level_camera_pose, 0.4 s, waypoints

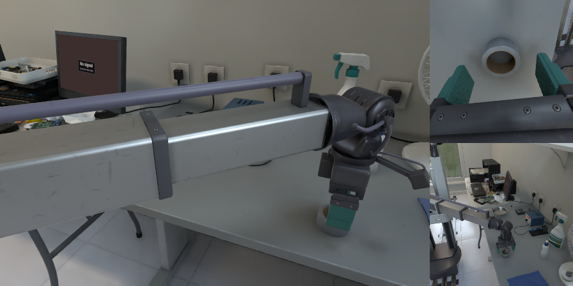R 233 341 405, 0 100 0, -40 0 -92, 94. Camera 401, 0 46 89, 100 1 0
R558585351500600500460500408094

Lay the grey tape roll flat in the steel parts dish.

R558596351
